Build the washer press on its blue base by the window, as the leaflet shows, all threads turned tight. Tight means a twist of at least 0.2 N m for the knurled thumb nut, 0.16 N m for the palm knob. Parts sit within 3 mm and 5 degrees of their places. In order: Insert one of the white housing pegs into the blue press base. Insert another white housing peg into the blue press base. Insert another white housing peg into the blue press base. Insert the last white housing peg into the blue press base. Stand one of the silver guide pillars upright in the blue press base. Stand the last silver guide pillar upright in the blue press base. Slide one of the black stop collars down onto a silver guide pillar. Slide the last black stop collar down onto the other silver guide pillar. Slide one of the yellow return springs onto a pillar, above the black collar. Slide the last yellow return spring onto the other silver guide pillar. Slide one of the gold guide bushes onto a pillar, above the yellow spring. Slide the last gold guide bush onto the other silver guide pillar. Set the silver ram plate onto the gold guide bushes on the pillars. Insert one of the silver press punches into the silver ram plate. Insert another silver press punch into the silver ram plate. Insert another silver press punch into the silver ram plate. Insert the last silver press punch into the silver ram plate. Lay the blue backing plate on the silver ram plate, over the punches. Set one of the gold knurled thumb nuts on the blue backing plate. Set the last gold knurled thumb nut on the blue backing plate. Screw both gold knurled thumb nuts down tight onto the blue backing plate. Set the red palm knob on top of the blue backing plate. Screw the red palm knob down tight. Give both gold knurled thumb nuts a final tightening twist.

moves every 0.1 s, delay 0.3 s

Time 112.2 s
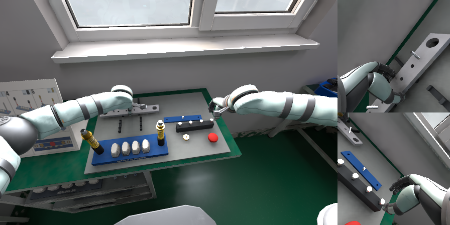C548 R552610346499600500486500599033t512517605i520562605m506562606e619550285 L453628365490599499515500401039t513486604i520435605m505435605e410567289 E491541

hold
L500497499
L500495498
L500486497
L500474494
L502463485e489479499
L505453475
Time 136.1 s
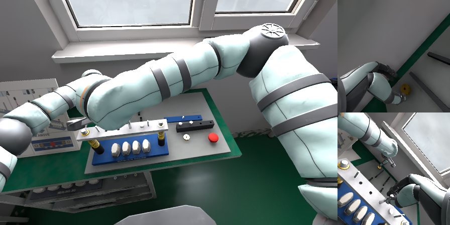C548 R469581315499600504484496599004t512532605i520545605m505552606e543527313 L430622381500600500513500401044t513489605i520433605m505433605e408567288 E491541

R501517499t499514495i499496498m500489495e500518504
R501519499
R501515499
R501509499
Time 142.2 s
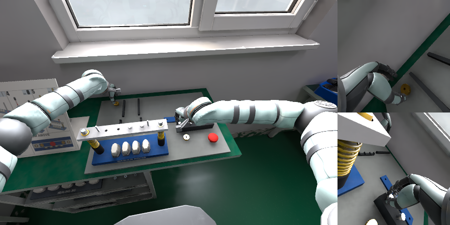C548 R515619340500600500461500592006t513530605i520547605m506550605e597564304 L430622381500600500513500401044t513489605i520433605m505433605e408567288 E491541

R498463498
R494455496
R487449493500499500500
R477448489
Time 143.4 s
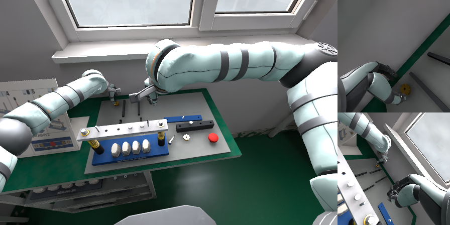C548 R486575326500600500460500592000t513539602i520545604m505545603e573535314 L430622381500600500513500401044t513489605i520433605m505433605e408567288 E491541

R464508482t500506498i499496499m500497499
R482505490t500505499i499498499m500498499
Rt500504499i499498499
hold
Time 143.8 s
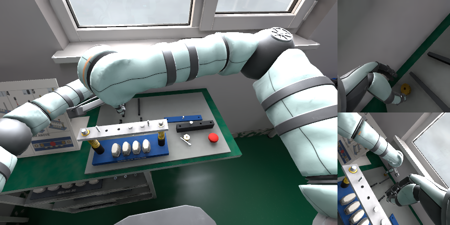C548 R464575316501600500459500591000t513536605i520544606m506545605e548529314 L430622381500600500513500401044t513489605i520433605m505433605e409567288 E491541

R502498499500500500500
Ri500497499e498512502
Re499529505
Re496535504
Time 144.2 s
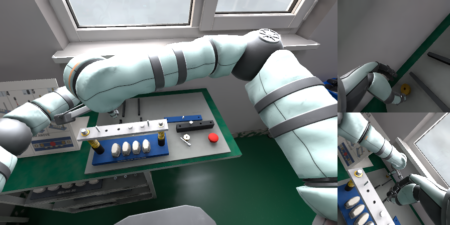C548 R461576315501600500459500591000t513537605i520544605m506544605e542529314 L430622381500600500513500401044t513489605i520433605m505433605e408567288 E491541

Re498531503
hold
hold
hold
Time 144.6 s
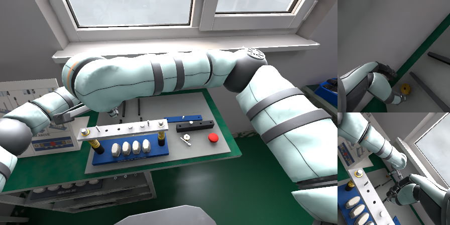C548 R461576315501600500459500591000t513537604i520544605m506544605e542538315 L430622381500600500513500401044t513489605i520433605m505433605e409567288 E491541

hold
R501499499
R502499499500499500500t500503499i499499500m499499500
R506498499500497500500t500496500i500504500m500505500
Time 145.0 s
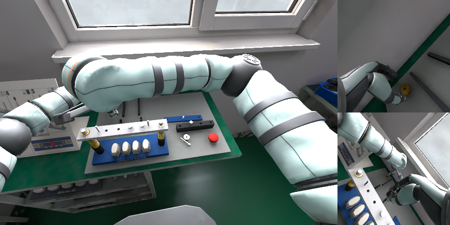C548 R461576315501600500459500591000t513537604i521544605m506544605e541542315 L430621381500600500513500401044t513489605i520433605m505433605e408567288 E491541

R515497500500491500500t500486500i500511500m500511500
R530496501500481500500t500482500i501512500m500514500e540526506
R546497503501471500500i500512500m500511500e557538503
R557501504501464499500e568544496
R562506504501460499500e570547485
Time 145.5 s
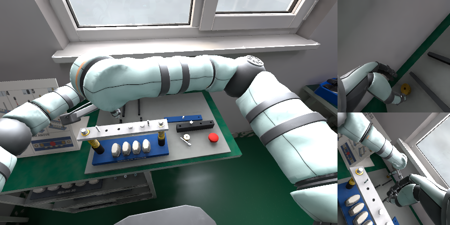C548 R464575315501600500453500588003t513533605i520548605m506549605e545543316 L430622381500600500513500401044t513489605i520433605m505433605e409567288 E491541

R562512504501458499500e566546476
R559518504501458499500e557542470
R556526504501458499500e545538468
R551533503501458499500e533533469
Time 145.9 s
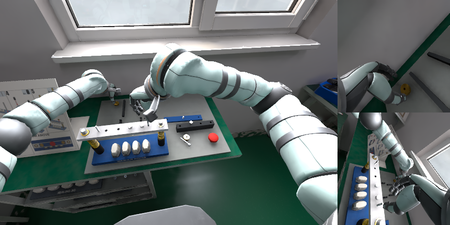C548 R486576317501600502415499553027t513519604i520559605m506559605e573562314 L430622381500600500513500401044t513489605i520433605m505433605e408567287 E491541

R545541503501458499500e521530473
R537548502501458500500e509526479
R527553501501460500500e499523486
R518551501501465499500e492520492
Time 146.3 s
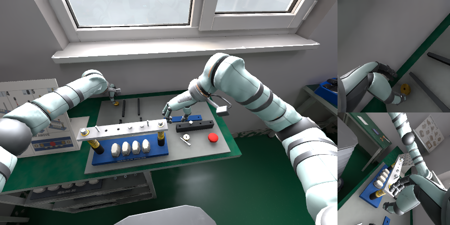C548 R511588319499600505400499492028t513519604i520560605m506559605e594579300 L430622381500600500513500401044t513489605i520433605m505433605e408567288 E491541

R510545500500476499500e489518494
R504534499500486499500e491515495
R502519498e494510496
R501508498
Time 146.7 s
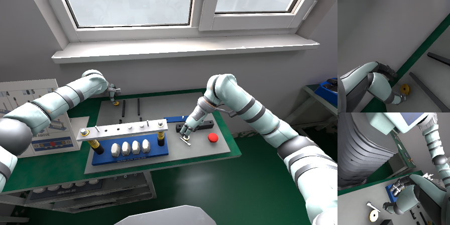C548 R524610320495600505422500438028t513519604i520560605m506559605e596590292 L430622381500600500513500401044t513489605i520433605m505433605e408567288 E491541

R500502499500500500500
hold
hold
hold
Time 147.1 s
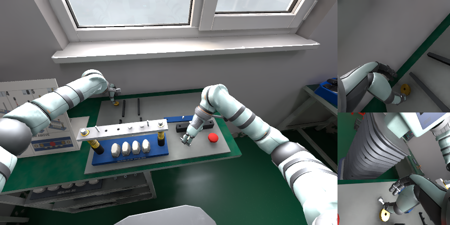C548 R525621320495600505430500428028t513519604i520560605m506559605e594594290 L430622381500600500513500401044t513489605i520433605m505433605e408567288 E491541

hold
R499501499t500505500i500495500m500496500
R499505499t500506500
R499511499i500495500m500496500
R499515499501500500500t500504500i500494500m500495500
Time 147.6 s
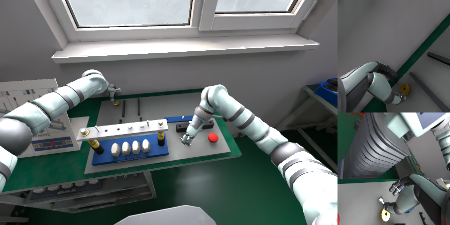C548 R525621320495600504430500428028t513519604i520560605m506559605e593594290 L430622381500600500513500401044t513489605i520433605m505433605e408567288 E491541

R499516499t500504500i500495500
R499513498t499504500i500494500m500495500
R500507498t499504500i500494500m500495500
R500502499t499500500m500495500
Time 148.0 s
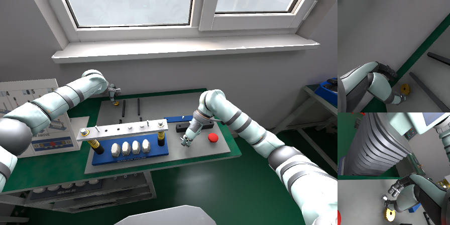C548 R524627320495600505430500428015t513525604i520552606m506553605e592597289 L430622381500600500513500401044t513489605i520433605m505433605e408567288 E491541

Rt501500500i499500499m500495500
Rt501504499i499497499m500499500
Rt502510498i499495499m500499499
Rt502515496i499492498m499497498
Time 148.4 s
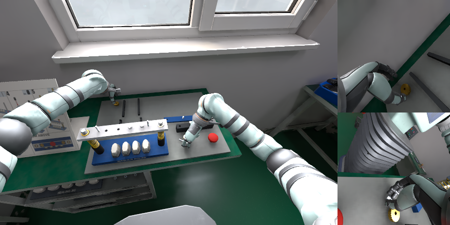C548 R524630320495600505430500428009t512526605i521548606m506548605e591599287 L430622381500600500513500401044t513489605i520433605m505433605e408567288 E491541

Rt502516495i498491497m499495497
R500499499
R500496499
R500491499t502514495
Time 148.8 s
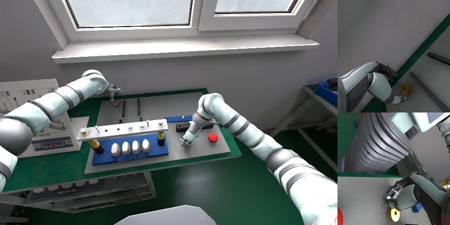C548 R524630320495600505430500428007t512528605i521548606m505548605e591599287 L430622381500600500513500401044t513489605i520433605m505433605e408567288 E491541

R500484499
R500480499
R500484499
R500492499
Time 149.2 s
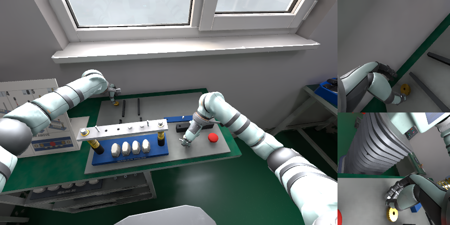C548 R524628320495600505430500428006t511529604i521548606m505547604e592598288 L430622381500600500513500401044t513489605i520433605m505433605e408567288 E491541

R500496499
hold
hold
hold
